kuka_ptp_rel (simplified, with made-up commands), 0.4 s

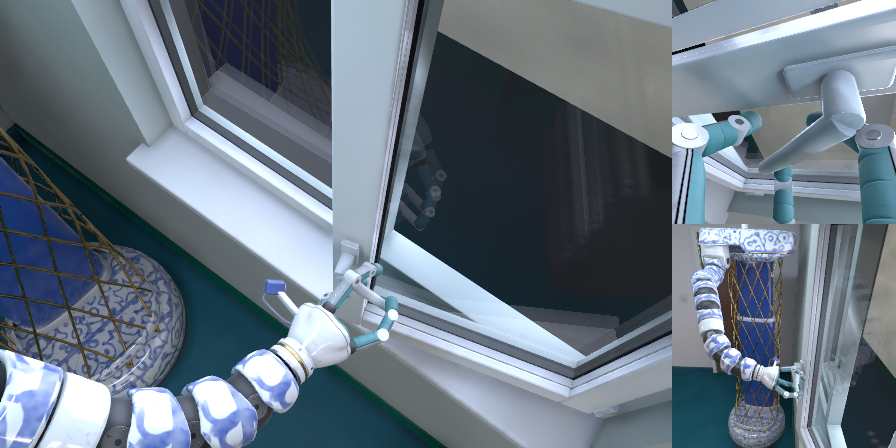R joints -3 32 -14 -10 100 -19 -82, 821 410 1308, 2 97 -23, 68 15 72, 46, tips 0 -31 146, 27 16 146, -27 15 147. Torso joints 878. Camera 965 176 2102, -29 31 -91, 73 69 0

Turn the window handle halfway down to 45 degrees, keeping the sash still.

PTP_REL {A1 0.08, A2 -0.01, A3 -0.05, A4 0.01, A5 0.01, A6 0.01, A7 0.02}
GRIP(45.5)
SET_middle({middle_x -0.6, middle_y 2.2, middle_z 0.1})
